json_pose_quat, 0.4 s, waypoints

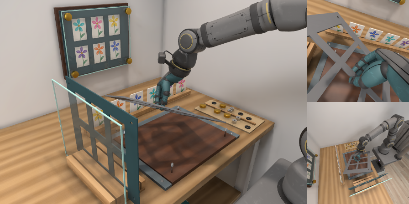R 483 91 150, -21 43 -87, 86 -34 -38, 10, tips 12 28 104, 18 50 105, 4 51 106. Base. Camera 7 580 511, 64 -62 -45, -68 -73 2
{"arm": {"position": [0.483, 0.091, 0.150], "rotation": [0.249, -0.820, -0.516, -0.026], "gripper": 0.010, "thumb": [0.012, 0.028, 0.104], "index": [0.018, 0.050, 0.105], "middle": [0.004, 0.051, 0.106]}, "base": [0.000, 0.000, 0.000]}

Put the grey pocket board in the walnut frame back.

{"arm": {"position": [0.471, 0.046, 0.115], "rotation": [0.082, -0.753, -0.653, -0.005], "gripper": 0.000, "thumb": [0.013, 0.041, 0.100], "index": [0.017, 0.043, 0.103], "middle": [0.003, 0.044, 0.103]}}
